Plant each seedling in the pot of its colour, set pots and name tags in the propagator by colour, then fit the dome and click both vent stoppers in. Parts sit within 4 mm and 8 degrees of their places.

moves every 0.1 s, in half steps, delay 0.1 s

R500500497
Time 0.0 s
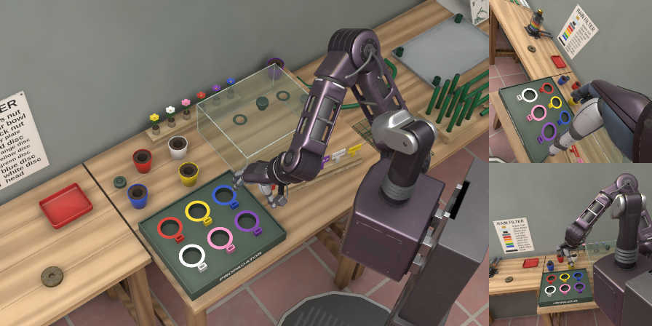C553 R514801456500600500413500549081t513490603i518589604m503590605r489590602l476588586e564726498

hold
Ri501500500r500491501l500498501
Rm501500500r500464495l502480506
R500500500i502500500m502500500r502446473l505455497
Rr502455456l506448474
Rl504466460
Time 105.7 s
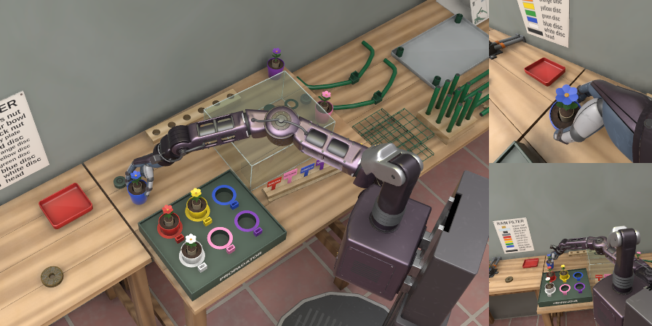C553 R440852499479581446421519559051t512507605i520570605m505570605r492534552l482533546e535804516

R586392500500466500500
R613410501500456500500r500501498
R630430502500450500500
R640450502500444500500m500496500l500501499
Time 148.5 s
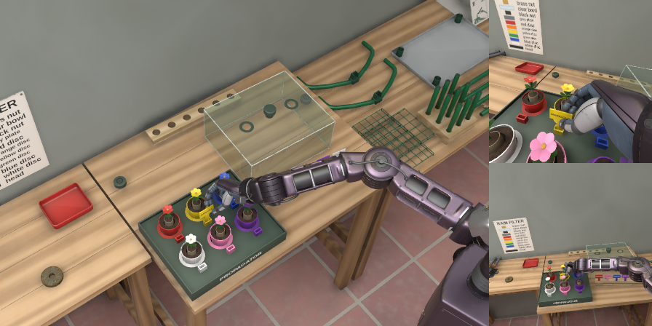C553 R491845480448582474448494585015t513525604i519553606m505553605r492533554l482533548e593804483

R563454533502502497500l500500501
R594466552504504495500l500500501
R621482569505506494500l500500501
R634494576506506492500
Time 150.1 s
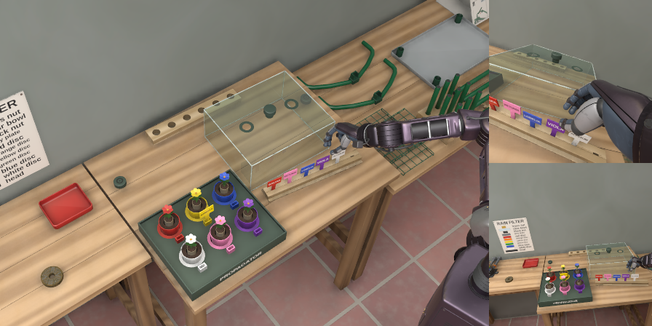C553 R572846529457590491459489591015t513525604i519553606m505553605r492534555l482533550e668802510

hold
hold
R496524499
R493548499
R486564499500498500500
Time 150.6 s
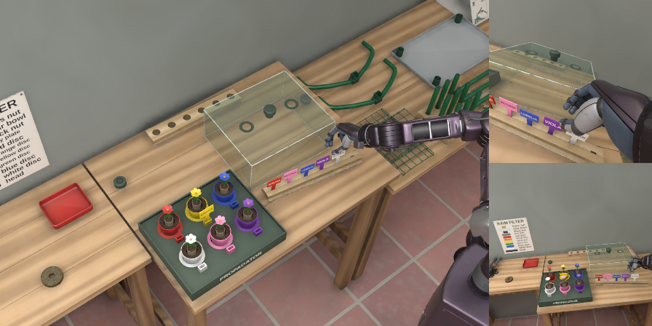C553 R572849529457590492459489591015t513525604i519553606m505553605r492534555l482533550e667803510

R481556495
R484536495
hold
hold
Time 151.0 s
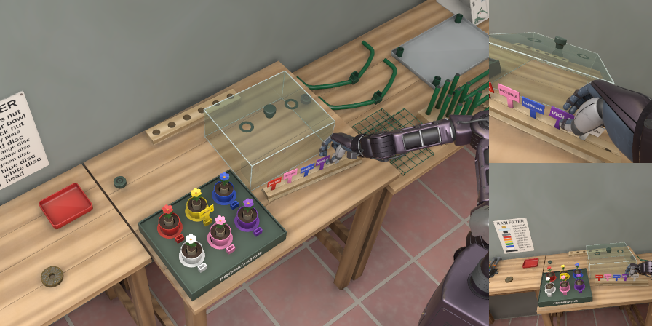C553 R569858529457590491458489590015t513525604i519553606m505553605r492534555l482533550e664805511

hold
Rt500505500i500494500m500495500
hold
Rt500505500i500494500m500495500
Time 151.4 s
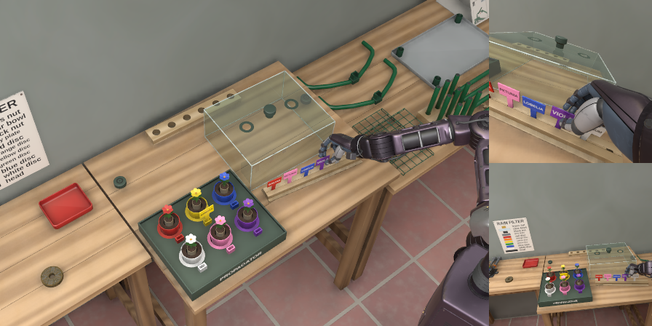C553 R569858529457590491458489590009t513528605i520549606m505550605r492534555l482533550e664805511

Rt500505500i500494500m500495500
Rt500504500i500494500m500495500
Rt500505500m500495500
R500490497m500496500
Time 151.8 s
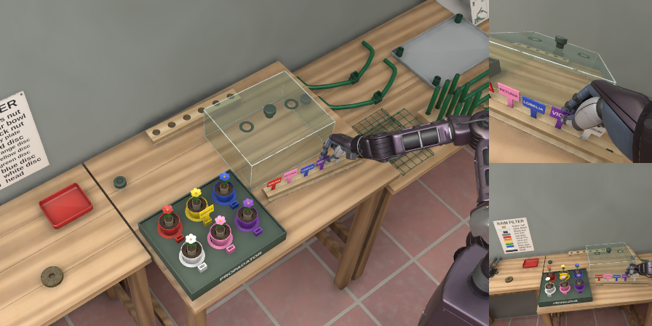C553 R569858529457590491458489590000t513532605i520544606m505545606r492534555l482533550e664805511

R500474497t500505498i499496498m500498498
R500454497t501510496i499494498m500497497r500500498l500500498
R498440496i499495498l501500498
R490426487t501510496i499494498m500496498r500500497e501468496
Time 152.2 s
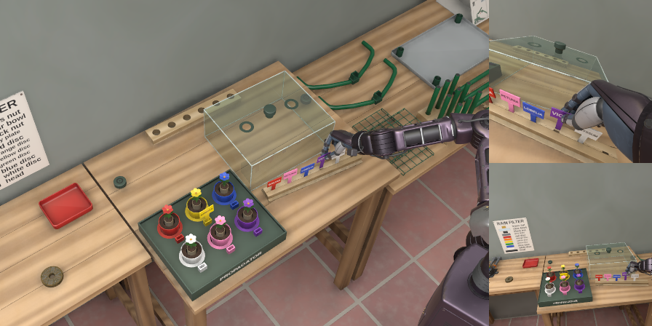C553 R569851528457590491459489590000t513533604i520543606m505545605r492534554l482533548e665803511

R476412472502498501500l501501498e486458495
R456414446502496501500r500500498e464450495
R434432419502494501500
R417460401502492501500i498495498r500500498l500500498
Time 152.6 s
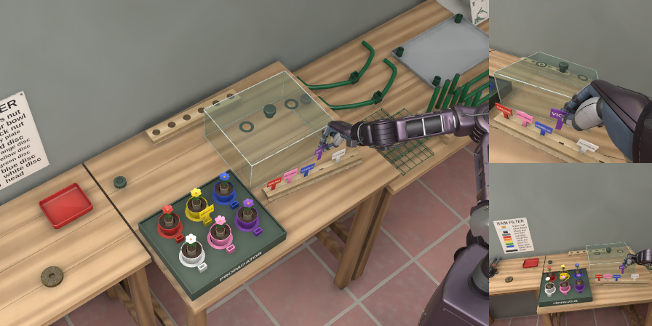C553 R562836520457590491457488589000t513533604i521542606m506544605r492534552l483534546e659794510

R408484391502490501500
R406502389503490500500
R407514388502490501500t502510497r500500498l500500498e384480476
R409518389502490501500e383484468
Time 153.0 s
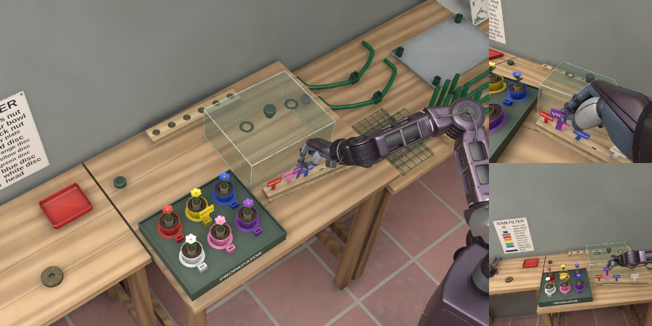C553 R544835499457590490451487586000t513533604i520542606m506544605r492534550l482534545e638789507

R410522390502490501500e384492461
R412520392502490501500r499501499l500501499
R417522398502492501500
R432522417500494503500
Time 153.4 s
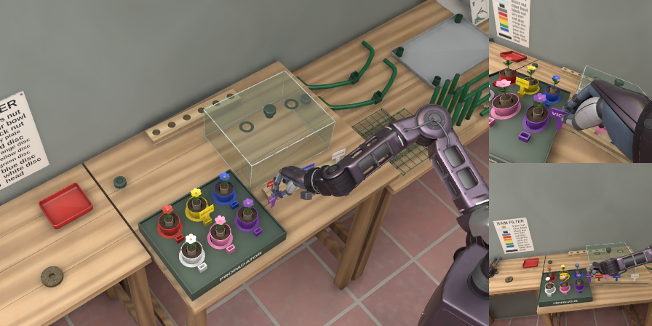C553 R527839479458590488446486583000t513533604i520542606m506544605r492534548l482535543e616789498

R456528446500496503500
R479524471r500501499
R493514487500498500500
hold
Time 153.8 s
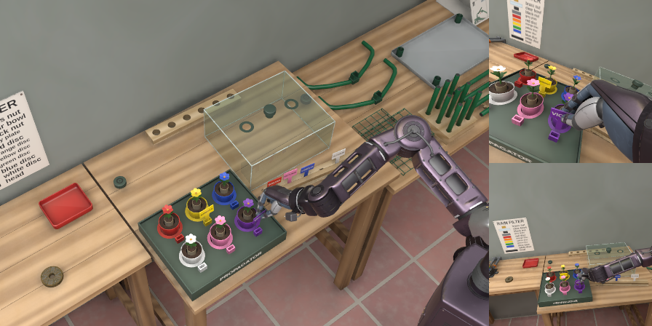C553 R521843471457589487445485582000t513533604i520542606m506544605r491535547l482535543e608792494

hold
hold
R501502498496504499500
R500506500491510495500
R500510500488514493500
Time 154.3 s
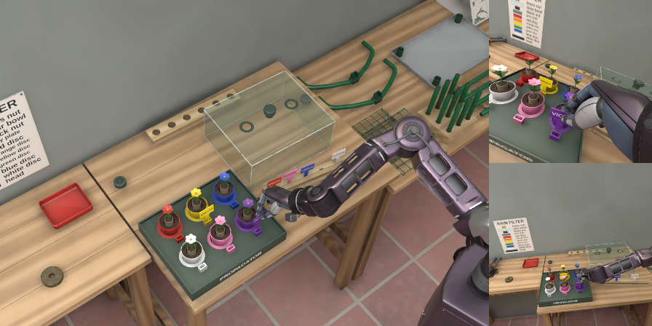C553 R521844471458589486446487583000t513533604i520542606m506544605r492535547l482535543e608792494

R501514498489514494500
R501520498492508497500
R501526498496504499500
R501526498
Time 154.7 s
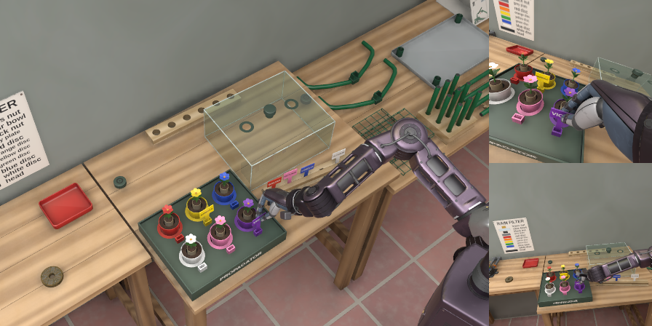C553 R521847471460590483451495587000t513533604i520542606m506544605r492535547l482535543e606794494

R501522498
R500514497
hold
hold
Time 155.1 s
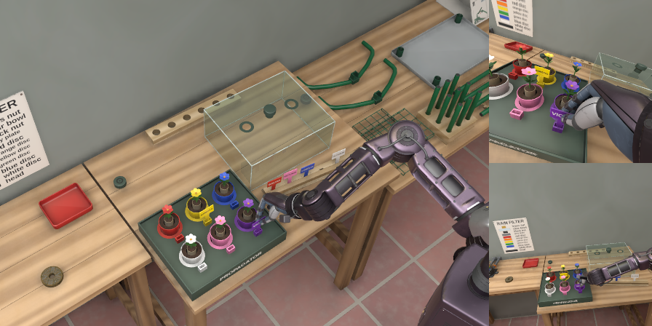C553 R521851471459590483452495587000t513533604i520542606m506544605r492535547l482535543e606796494

Rt503510496r500501500
hold
Rt501505498i499498499m499498499
Rt499500500i500499500m500499500r500499500
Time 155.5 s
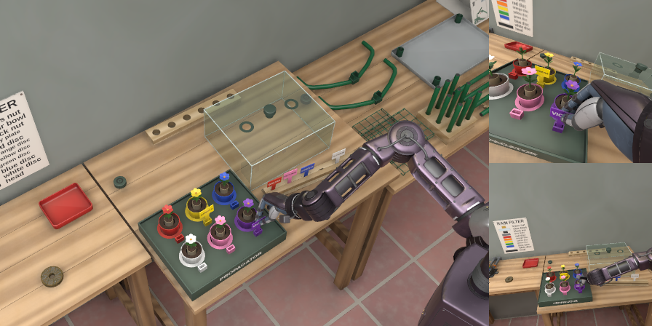C553 R521851471459590483452495587000t513533604i520543606m506544605r492536547l482535543e606796494

Rt499498500i500502500m500502500r500499500
Rt500496500i500504500m501505500
Rt500492500i499508499m500509500r500500501l500500501
Rt500492500i500510498m500507500r500499503l501498502
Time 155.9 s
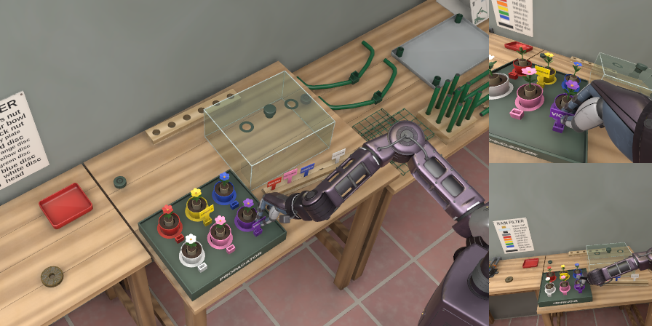C553 R521851471459590483452495587006t513529604i520545606m506549605r492535547l482535543e606796494

Rt500496500i500511500l500498504
Ri500505500r500499506l500499503
R506488499t500501500l500500502
R516468505t500501500l500500501
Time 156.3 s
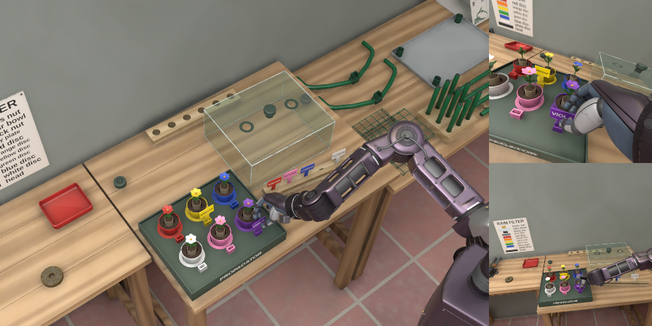C553 R521851471459590483452495587016t513524604i520554606m506553605r492534553l482533547e606796494

R533458520r500500502l500500501
R552466540500502503500l500500501e561476532
R574482567499504504500r500500501l500500501e589488548
R594494591499504507500l500500501e619502559
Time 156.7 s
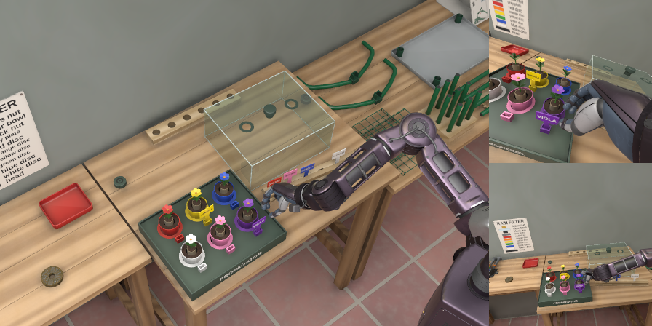C553 R530845479458589483453494588015t513525604i520553605m506553605r492534555l482533548e617792500

R608498606499504507500l500500501e640518560
R612502610499504507500l501500502e653524550
R612502610498504509500e656530534
R612502610498504509500
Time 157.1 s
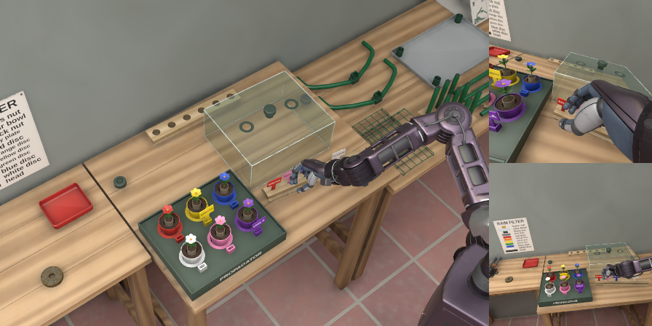C553 R551845500452586483455493589015t513525604i520553605m506553605r492534555l482533550e644796510

R611502611498504509500
R611502611499506507500
R608502609499506507500
R605502604499506507500
